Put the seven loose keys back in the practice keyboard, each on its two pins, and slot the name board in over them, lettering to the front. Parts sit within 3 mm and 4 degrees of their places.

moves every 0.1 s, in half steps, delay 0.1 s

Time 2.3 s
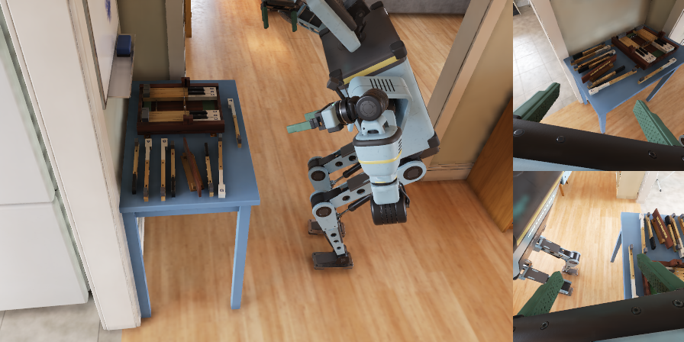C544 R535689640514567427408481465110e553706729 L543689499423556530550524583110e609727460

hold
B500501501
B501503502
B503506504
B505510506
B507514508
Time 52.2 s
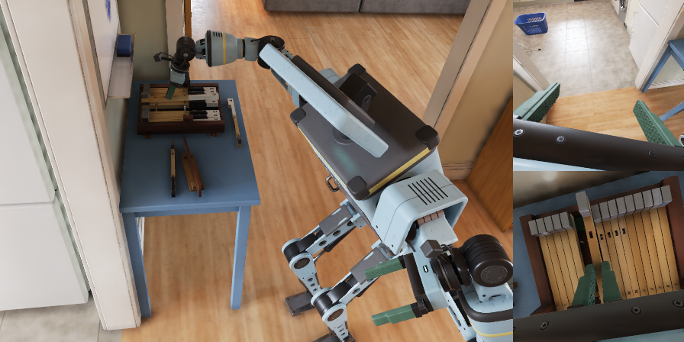C544 R432755616468594496485499599011e527701619 L569689364417556496512524596110e647727356

R500506500
R500508500
R500508500
R500510500
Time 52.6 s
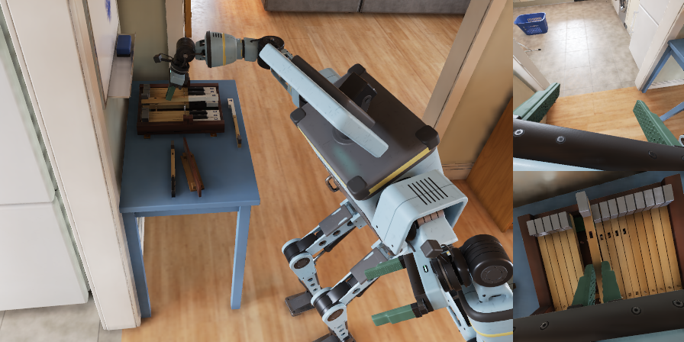C544 R432757616468594496485499599011e527701619 L569689364417556496512524596110e647727356

R500512500
R500512500
R500510500
R500510500
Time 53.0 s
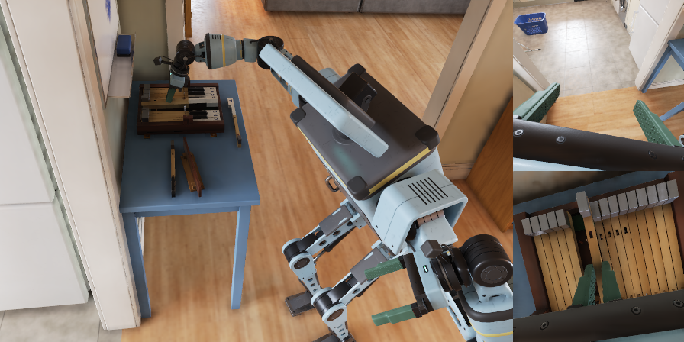C544 R432760616468595496485499599011e526701619 L569689364417556496512524596110e647727356

R500510498
R500510498
R502510500
R502512500
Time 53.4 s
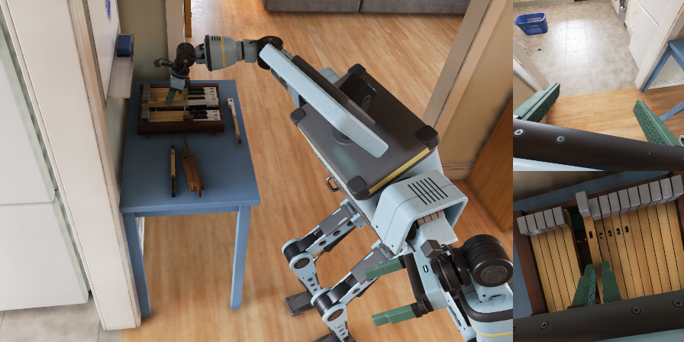C544 R432762616468595496485499599011e526701619 L569689364417556496512524596110e646727356

R500512500498500501500
R500510500
R500510500500500502500
R500508500
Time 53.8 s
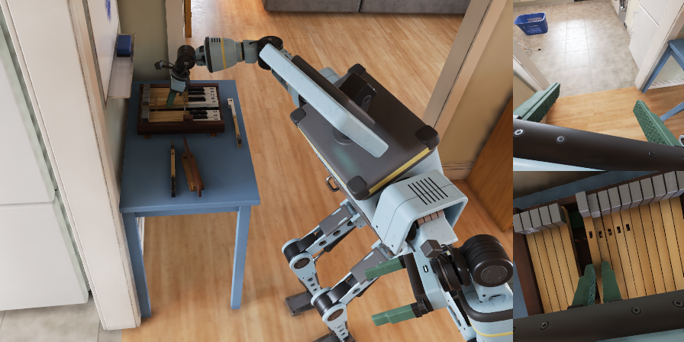C544 R432765616467594495485500599011e527701619 L569689364417556496512524596110e647727356

R500504500500500502500
hold
hold
hold
R500500500500500500513
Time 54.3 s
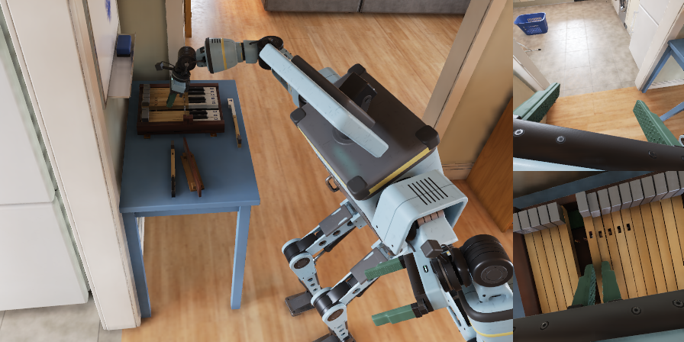C544 R432765616466594495485500599011e527701619 L569689364417556496512524596110e647727356

hold
hold
hold
R500490500
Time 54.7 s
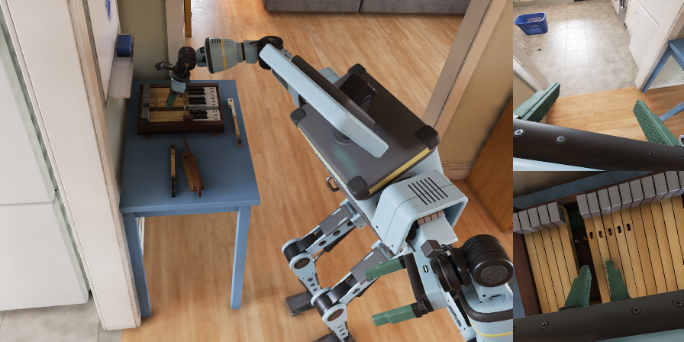C544 R432765616466594495485500599024e527701619 L569689364417556496512524596110e647727356

R500472500
R501452494500504500504
R504438483500512500500
R507446456500526500500
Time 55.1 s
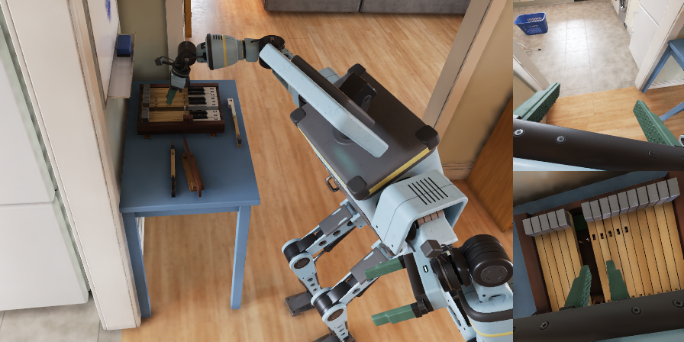C544 R432756614465594496489500599028e528700620 L569689364417556496512524596110e647727356

R511472426500544500500e498502501
R514494406500556500500e485508494
R516502397500560500500
R519504395500562500500
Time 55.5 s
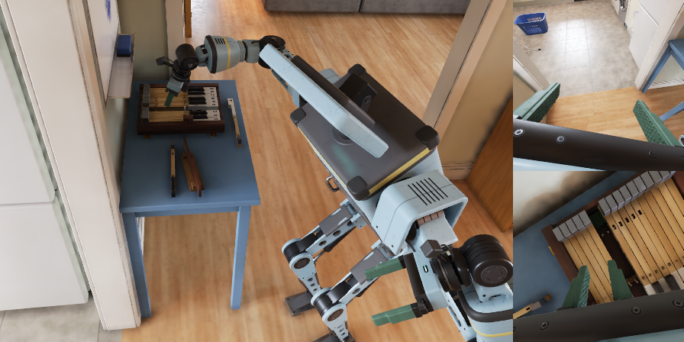C544 R435752596466594509526500597028e526701619 L569689364417556496512524596110e646727356

R519504393500564500500
R519506393500564500500
R521506394500564500500
R521506396500564500500e420510440
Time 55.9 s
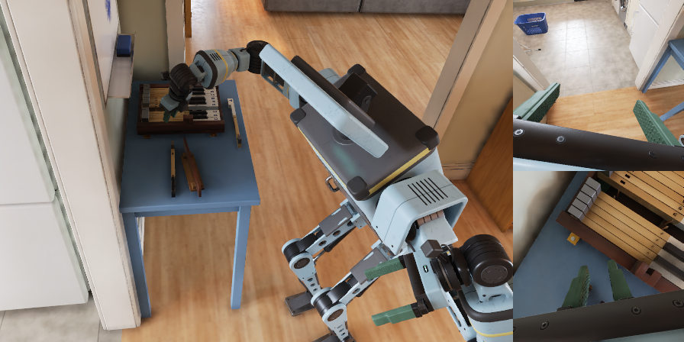C544 R439753573473593524567499575028e512704610 L569689364417556496512524596110e646727356

R521504394500564500500
R521502394500564500500
R523508394499562498500
R520512406498556500500
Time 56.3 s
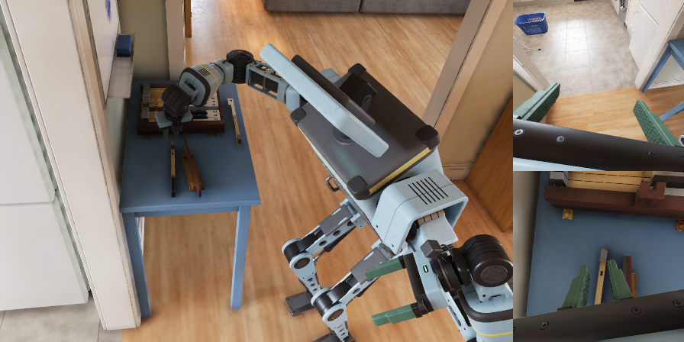C544 R444754550487593534593499537028e495707594 L569689364417556496512524596110e647727356

R515524425500544500500
R510534453500528500500
R505538479500514500500e488508481
R501530496
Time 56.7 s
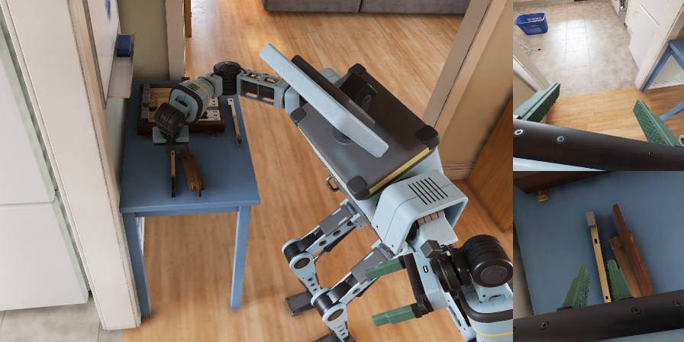C544 R446761539495593536599499515028e489710585 L569689364417556496512524596110e647727356

R500514500
hold
hold
hold
R498512500
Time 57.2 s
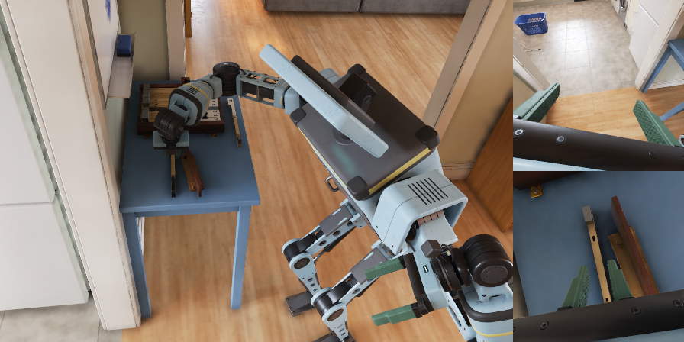C544 R446763539495593536599500514028e489711585 L569689364417556496512524596110e646727356

R498526500
R500534500
R500536500
R500532500
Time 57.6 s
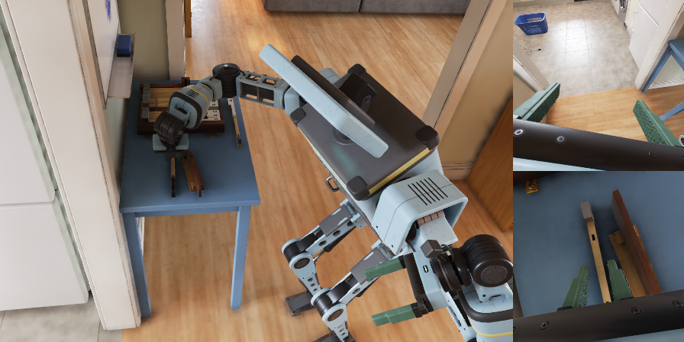C544 R446768539495593536599499514028e489713584 L569689364417556496512524596110e646727356

R500524498500500500472
R500514498
hold
hold
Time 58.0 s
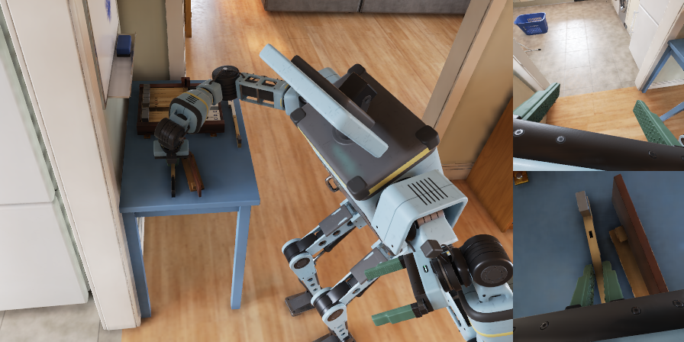C544 R446772539495593536599499514012e489714584 L569689364417556496512524596110e646727356

R500498500
R500480500
R500458502
R500430502
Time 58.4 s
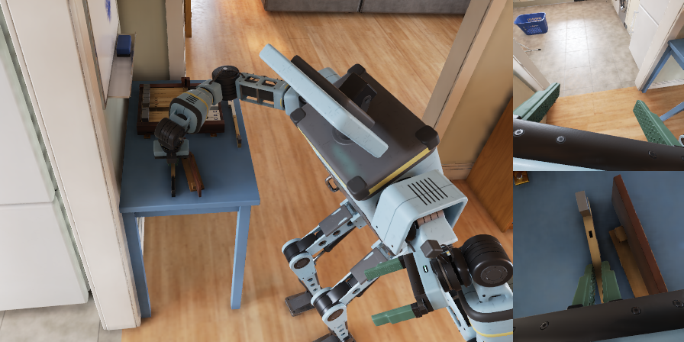C544 R446770539495593536599500514011e489713584 L569689364417556496512524596110e646727356

R499414506500496500500
R493416529500482500500
R489432559500466498500
R484462587500450500500
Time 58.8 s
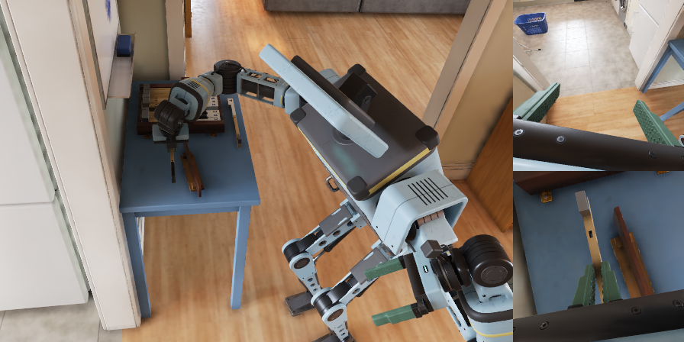C544 R445753543492593535597499523011e492707590 L569689364417556496512524596110e646727356

R479486604498438500500
R478498610498434500500
R478500608500432500500
R478500608500432500500
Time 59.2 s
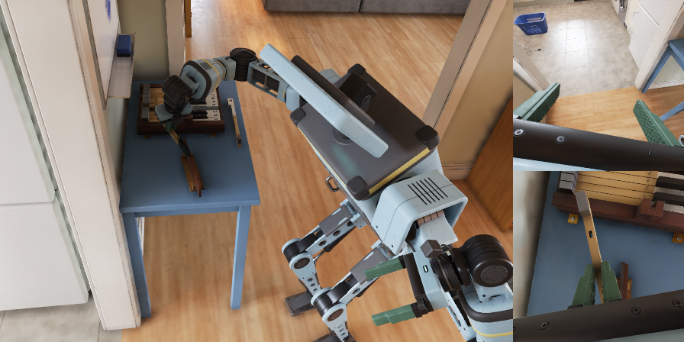C544 R441750565478594527577499564011e508704607 L569689364417556496512524596110e646727356

R478498608500432500500
R478498608500434500500
R479498606500434500500
R481498605500434500500
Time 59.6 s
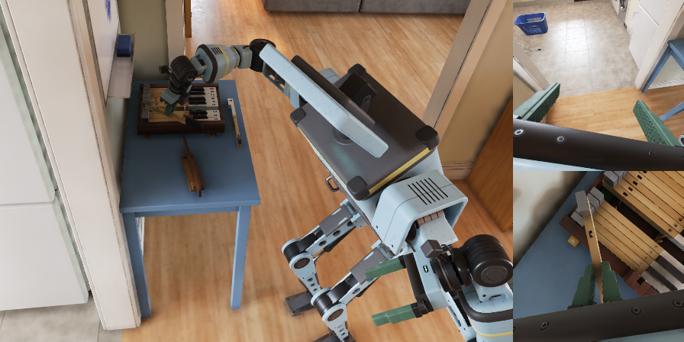C544 R436750588469594513537500593011e523701617 L569689364417556496512524596110e646727356

R485500599500436500500
R486506587500444500500e518502509
R488514571502452500500e503506503
R492522546502470500500e498504501
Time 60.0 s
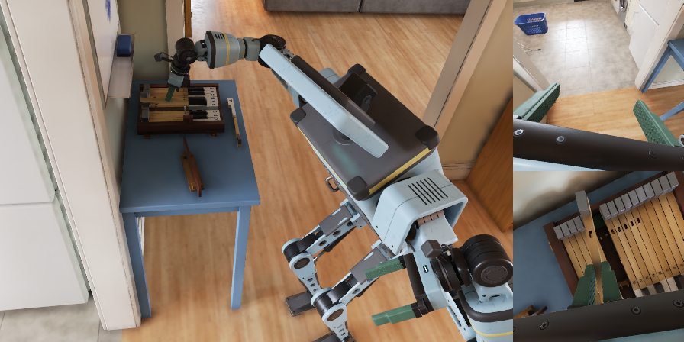C544 R433751608467594498495501600011e528701619 L569689364417556496512524596110e646727356

R497530520502488500500e498500500
R500524502e498500500
Re498502501
hold
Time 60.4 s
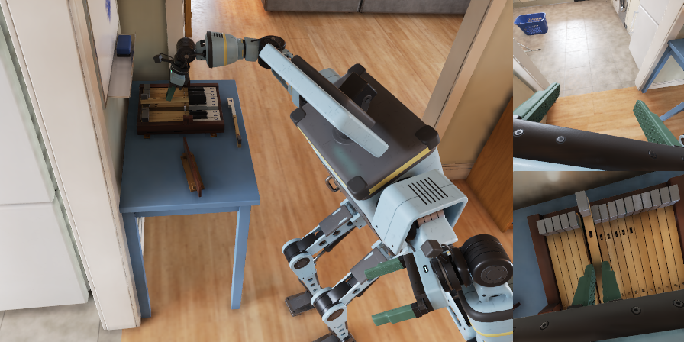C544 R432756612467594495485500599011e528701619 L569689364417556496512524596110e647727356

hold
hold
R500500500500498500500
hold
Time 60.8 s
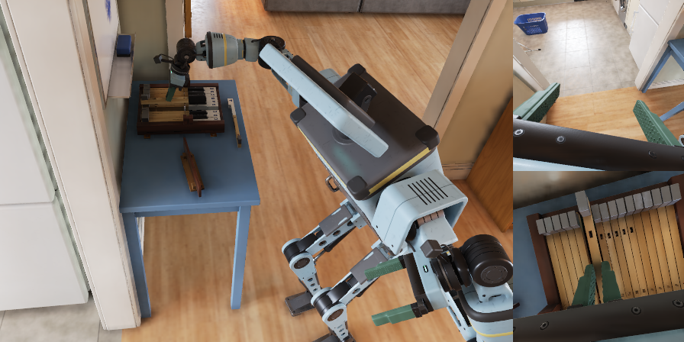C544 R433756612467594495485500599011e528701619 L569689364417556496512524596110e647727356

R500502500
R500504500
R500508500
R500510500
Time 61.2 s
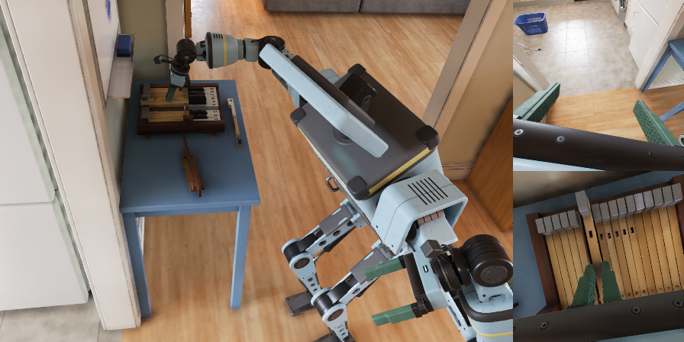C544 R432757613467594495484500599011e527701619 L569689364417556496512524596110e647727356

R500510500
R500510500
R502512500
R502512500
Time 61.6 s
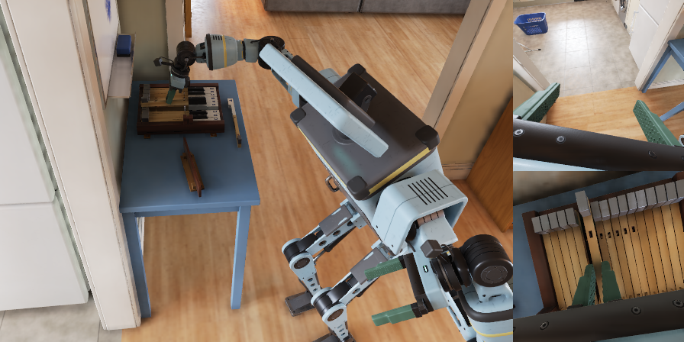C544 R433759613467594495484500599011e527701619 L569689364417556496512524596110e647727356

R500510500
R500510500
R500510500
R500510500
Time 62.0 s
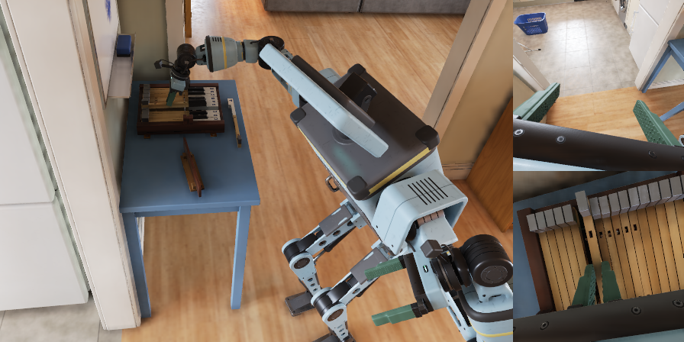C544 R433761613467594495484500599011e527701619 L569689364417556496512524596110e647727356

R500510500
R500512500
R500512500
R500510500500500502500
